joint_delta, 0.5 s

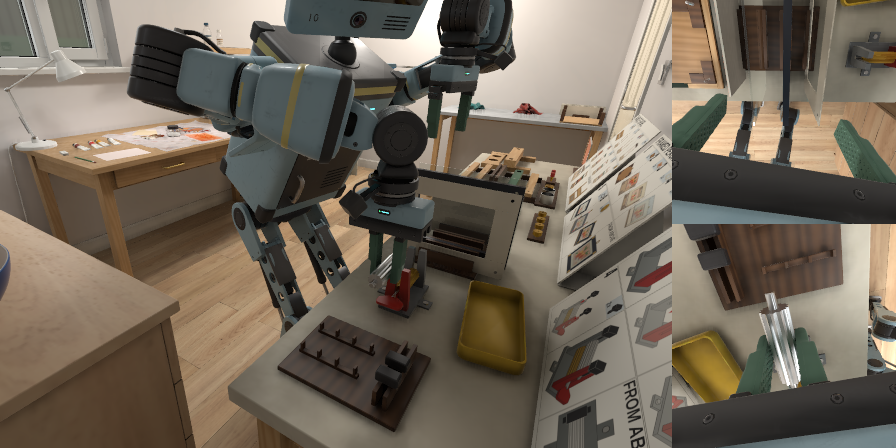R joints -33 129 57 100 -76 76 -60, 528 -313 119, 2 0 -100, -97 -22 -1, 23. L joints 145 13 -86 94 -65 97 -97, 433 1 288, 0 0 -100, 0 -100 0, 110. Torso joints 371. Base. Camera 806 -724 421, -62 66 -42, 72 69 3

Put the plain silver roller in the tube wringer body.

R488596527563505465652477 B500500500
